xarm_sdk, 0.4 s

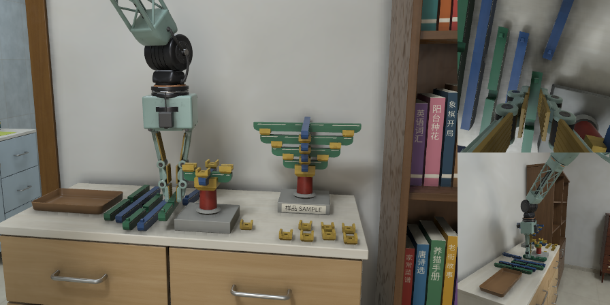R 814 -323 60, 1 -1 -100, 9 -100 1, 15. Camera -260 -678 378, 96 19 -19, 20 -98 -1
arm.set_servo_cartesian([813.6, -322.7, 59.9, 179.6, -0.4, 5.4])
arm.set_gripper_position(72)

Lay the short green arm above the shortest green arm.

arm.set_servo_cartesian([799.0, -312.5, 113.2, 179.7, -0.1, 21.5])
arm.set_gripper_position(0)
